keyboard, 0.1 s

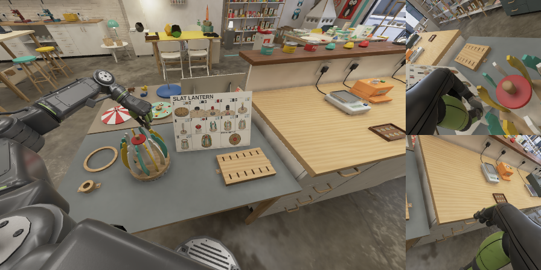R 422 212 133, 1 100 1, 53 -1 85, 96, tips 15 -12 123, 21 106 124, 4 106 125, -13 107 122, -28 104 102. L -245 401 444, 12 99 -1, -96 11 26, 0, tips 15 -38 124, 16 -53 126, 6 -45 63, -10 -43 56, -22 -42 50. Base. Head 17 46. Camera 1409, 0 72 70, 100 0 0

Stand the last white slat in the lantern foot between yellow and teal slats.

L> f2
